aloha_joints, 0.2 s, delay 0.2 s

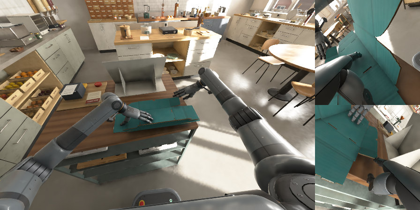R joints 52 38 -27 50 84 -79 -77, 688 -286 867, 10 -4 -99, 18 98 -2, 55, tips 27 77 104, 34 145 94, 6 153 102, -22 146 95. L joints 29 43 -35 108 74 -76 -40, 509 100 858, 1 7 -100, -4 100 7, 96, tips 22 33 111, 33 -143 96, 6 -155 99, -22 -144 97. Torso joints 658. Base. Camera 128 -8 1414, 69 -6 -72, -9 -100 0
[0.510, 0.743, -0.618, 1.891, 1.283, -1.331, -0.700, 1.00, 0.022, 0.033, 0.111, 0.033, -0.143, 0.096, 0.006, -0.155, 0.099, -0.022, -0.144, 0.097, 0.905, 0.667, -0.466, 0.881, 1.465, -1.375, -1.346, 0.58, 0.027, 0.077, 0.104, 0.034, 0.145, 0.094, 0.006, 0.153, 0.102, -0.022, 0.146, 0.095, 0.658, 0.000, 0.000, 0.000]

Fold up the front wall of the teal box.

[0.506, 0.737, -0.622, 1.873, 1.288, -1.322, -0.721, 1.00, 0.021, 0.027, 0.115, 0.033, -0.143, 0.096, 0.006, -0.151, 0.104, -0.022, -0.144, 0.097, 0.922, 0.668, -0.521, 0.917, 1.395, -1.383, -1.281, 0.58, 0.026, 0.077, 0.104, 0.033, 0.145, 0.094, 0.006, 0.153, 0.102, -0.022, 0.147, 0.094, 0.658, 0.000, 0.000, 0.000]
